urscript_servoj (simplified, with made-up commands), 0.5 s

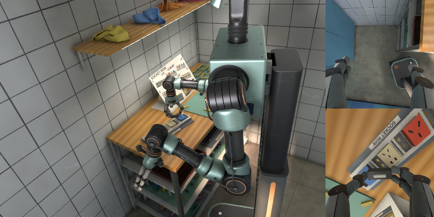R joints 6 19 90 19 -96 -14, 450 -353 86, -1 0 -100, 97 25 -1, 50, tips 0 -34 145, 12 33 146, -12 33 147. L joints -12 5 135 5 -105 72, 385 248 217, 29 0 -96, -35 -93 -11, 126, tips 0 75 145, 12 -74 147, -12 -74 147. Torso joints 885. Base. Camera 19 855 1011, 32 -77 -56, -95 -29 -15
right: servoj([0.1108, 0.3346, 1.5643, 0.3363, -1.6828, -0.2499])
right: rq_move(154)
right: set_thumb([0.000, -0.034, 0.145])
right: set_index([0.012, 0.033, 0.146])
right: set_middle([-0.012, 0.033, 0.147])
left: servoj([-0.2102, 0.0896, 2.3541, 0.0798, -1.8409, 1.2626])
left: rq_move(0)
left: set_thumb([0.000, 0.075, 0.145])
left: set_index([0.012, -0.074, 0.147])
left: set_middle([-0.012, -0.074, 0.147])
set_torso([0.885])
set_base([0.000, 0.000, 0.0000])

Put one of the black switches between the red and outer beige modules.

right: servoj([0.3011, 0.0430, 1.3781, 0.0459, -1.6814, 0.3899])
right: rq_move(185)
right: set_thumb([0.000, -0.026, 0.144])
right: set_index([0.012, 0.027, 0.145])
right: set_middle([-0.012, 0.027, 0.146])
left: servoj([-0.2110, 0.0910, 2.3548, 0.0817, -1.8405, 1.2639])
set_base([0.000, 0.000, 0.0001])
